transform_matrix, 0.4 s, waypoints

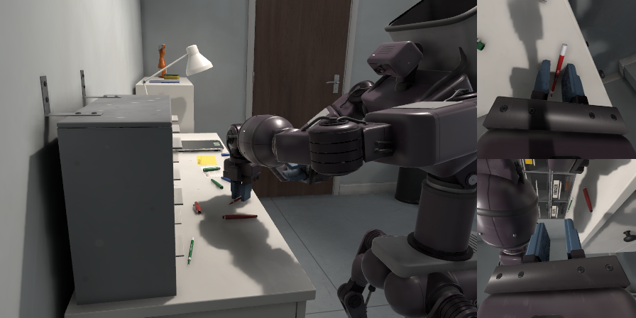R 598 68 108, 96 27 -10, -2 -26 -96, 26. L 714 -13 12, 0 0 -100, -72 69 0, 21. Camera 911 946 392, -18 -95 -27, -98 18 2
right matrix: 0.288 -0.025 0.957 0.598 -0.926 -0.264 0.271 0.068 0.246 -0.964 -0.099 0.108; gripper: 0.026
left matrix: -0.690 -0.724 0.000 0.714 -0.724 0.690 0.000 -0.013 0.000 0.000 -1.000 0.012; gripper: 0.021

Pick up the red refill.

right matrix: 0.288 -0.024 0.957 0.598 -0.926 -0.263 0.272 0.067 0.246 -0.964 -0.098 0.109
left matrix: -0.690 -0.724 0.000 0.714 -0.724 0.690 0.000 -0.013 0.000 0.000 -1.000 0.008; gripper: 0.000
